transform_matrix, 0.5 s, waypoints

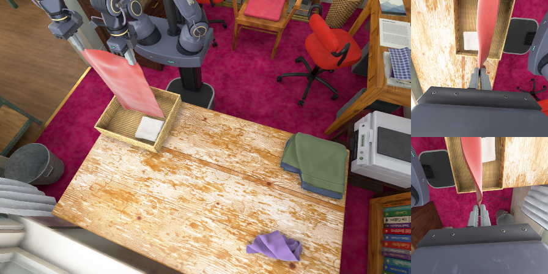R 500 -143 1250, 6 -1 -100, 100 -1 6, 4. L 503 96 1244, 6 0 -100, -100 0 -6, 4. Base. Camera 973 593 1837, -38 -17 -91, -33 94 -4
right matrix: 0.008 0.998 0.058 0.500 1.000 -0.007 -0.008 -0.143 -0.007 0.058 -0.998 1.250; gripper: 0.004
left matrix: -0.004 -0.998 0.055 0.503 -1.000 0.004 -0.005 0.096 0.005 -0.055 -0.998 1.244; gripper: 0.004
base: 0.000 0.000 0.000

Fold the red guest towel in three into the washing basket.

right matrix: 0.008 0.998 0.058 0.500 1.000 -0.007 -0.007 -0.143 -0.007 0.058 -0.998 1.250; gripper: 0.007
left matrix: -0.004 -0.999 0.052 0.502 -1.000 0.003 -0.005 0.097 0.005 -0.052 -0.999 1.245; gripper: 0.000
base: -0.001 0.000 0.000
